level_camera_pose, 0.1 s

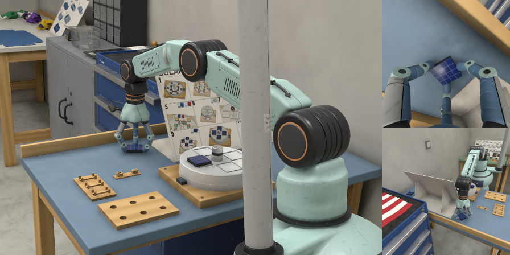R -155 639 1574, 0 100 -1, 84 0 55, 52, tips 0 -35 146, 27 16 145, -29 19 146. Base. Camera 655, 1 34 94, 100 -4 0
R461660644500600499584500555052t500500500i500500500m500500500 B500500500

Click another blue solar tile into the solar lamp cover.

R461658643500600499583500555036t500512497i491495497m511492496
